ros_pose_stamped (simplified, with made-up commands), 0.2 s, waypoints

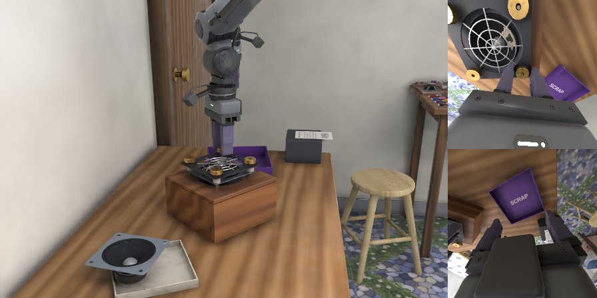R 548 -58 244, 0 0 -100, 0 -100 0, 94. L 499 208 152, 0 0 -100, 66 -75 0, 35. Base. Camera 219 1211 508, 25 -91 -33, -97 -26 -2
right_pose: {position: {x: 0.5476, y: -0.0582, z: 0.2443}, orientation: {x: -1.000, y: 0.000, z: 0.000, w: 0.000}}
right_gripper: {position: 0.0940}
left_pose: {position: {x: 0.4988, y: 0.2079, z: 0.1523}, orientation: {x: 0.936, y: 0.351, z: 0.000, w: 0.000}}
left_gripper: {position: 0.0353}
base: {forward: 0.0000, left: 0.0000, turn_left: 0.000}

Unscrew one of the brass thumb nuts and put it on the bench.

right_pose: {position: {x: 0.5477, y: -0.0582, z: 0.2442}, orientation: {x: -1.000, y: 0.000, z: 0.000, w: 0.000}}
left_pose: {position: {x: 0.4988, y: 0.2079, z: 0.1523}, orientation: {x: 0.992, y: 0.123, z: -0.001, w: 0.000}}
